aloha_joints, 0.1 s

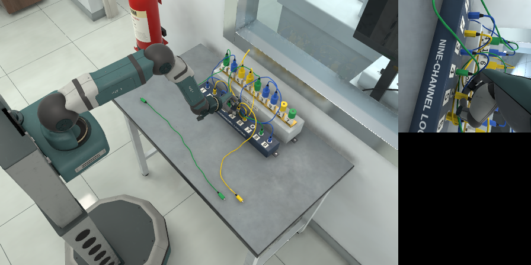R joints 12 76 86 -46 -62, 719 -163 875, 47 -64 -61, 84 55 6, 2, tips 17 34 106, 18 58 108, 7 45 63. Torso joints 805. Base. Camera -70 -766 2125, 38 42 -82, 73 -68 -1
[0.209, 1.333, 1.496, -0.797, -1.087, 0.02, 0.017, 0.034, 0.106, 0.018, 0.058, 0.108, 0.007, 0.045, 0.063, 0.805, 0.000, 0.000, 0.000]

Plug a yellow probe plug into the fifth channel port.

[0.208, 1.333, 1.496, -0.796, -1.087, 0.00, 0.019, 0.040, 0.103, 0.019, 0.050, 0.105, 0.007, 0.045, 0.062, 0.805, 0.000, 0.000, 0.000]
